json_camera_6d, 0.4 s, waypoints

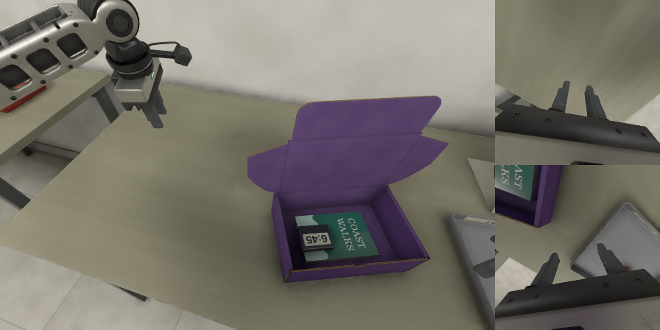R 421 153 392, -1 64 77, 78 -47 40, 72. L -194 -107 503, 0 51 86, 0 86 -51, 30. Base. Head 0 50. Camera 516, 0 -65 -76
{"right": {"position": [0.421, 0.153, 0.392], "rotation": [-0.620, -0.604, 0.500, 0.784, -0.472, 0.402], "gripper": 0.072}, "left": {"position": [-0.194, -0.107, 0.503], "rotation": [1.000, 0.003, -0.001, -0.004, 0.862, -0.507], "gripper": 0.030}, "base": [0.000, 0.000, 0.000], "head": [0.001, 0.869]}

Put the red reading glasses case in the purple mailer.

{"right": {"position": [0.520, 0.178, 0.379], "rotation": [-0.772, -0.489, 0.407, 0.636, -0.590, 0.497], "gripper": 0.072}, "left": {"position": [-0.194, -0.107, 0.503], "rotation": [1.000, 0.003, -0.001, -0.003, 0.862, -0.507], "gripper": 0.030}, "base": [0.000, 0.000, 0.000], "head": [0.001, 0.869]}
